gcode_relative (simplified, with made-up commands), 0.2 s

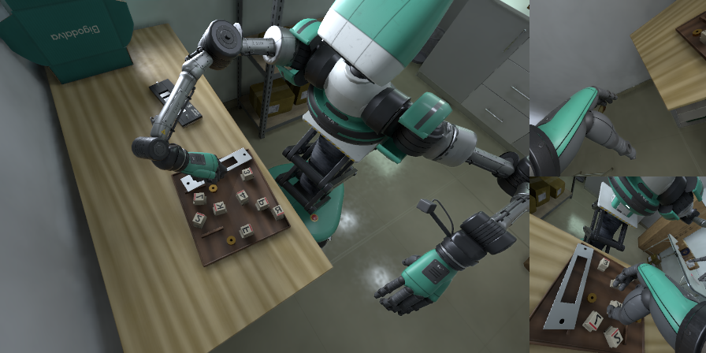R 543 -118 133, -1 0 -100, -90 44 1, 37, tips 15 21 124, 23 73 125, 6 73 125, -10 40 66, -22 39 59. L 384 418 174, 0 -1 -100, -100 1 0, 96, tips 15 12 123, 21 -106 124, 4 -106 125, -13 -107 122, -28 -104 102. Base. Camera 711 226 786, -40 -31 -86, -73 68 9

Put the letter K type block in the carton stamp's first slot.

T1 G91 G1 X0.0 Y0.0 Z0.0 A0.0 B0.0 C0.0 S37.6
T2 G91 G1 X0.2 Y0.3 Z0.0
M100 (base) 12.4 35.5 0.7
